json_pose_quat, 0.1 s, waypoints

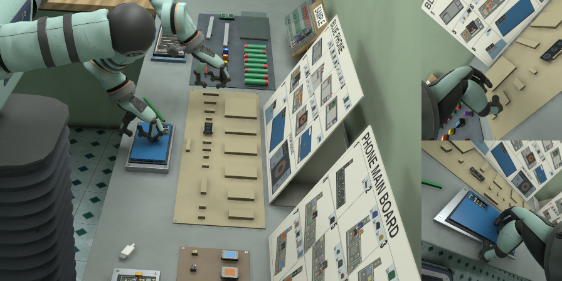R 362 10 21, -11 3 -99, 97 -24 -11, 25, tips 13 13 90, 14 64 88, 5 37 62. L 513 244 46, 0 0 -100, -100 1 0, 12, tips 14 -22 91, 14 -57 92, 5 -36 62. Base. Camera 530 -1356 853, -1 86 -52, 100 4 5
{"right": {"position": [0.362, 0.010, 0.021], "rotation": [0.045, -0.785, -0.617, 0.034], "gripper": 0.025, "thumb": [0.013, 0.013, 0.090], "index": [0.014, 0.064, 0.088], "middle": [0.005, 0.037, 0.062]}, "left": {"position": [0.513, 0.244, 0.046], "rotation": [0.001, -0.705, 0.709, 0.001], "gripper": 0.012, "thumb": [0.014, -0.022, 0.091], "index": [0.014, -0.057, 0.092], "middle": [0.005, -0.036, 0.062]}, "base": [0.000, 0.000, 0.000]}

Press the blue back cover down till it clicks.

{"right": {"position": [0.360, 0.011, 0.010], "rotation": [0.058, -0.783, -0.618, 0.044], "gripper": 0.026, "thumb": [0.013, 0.013, 0.091], "index": [0.013, 0.067, 0.093], "middle": [0.005, 0.036, 0.062]}, "left": {"position": [0.514, 0.245, 0.046], "rotation": [-0.001, -0.704, 0.710, -0.004], "thumb": [0.014, -0.022, 0.090], "index": [0.014, -0.057, 0.091]}}
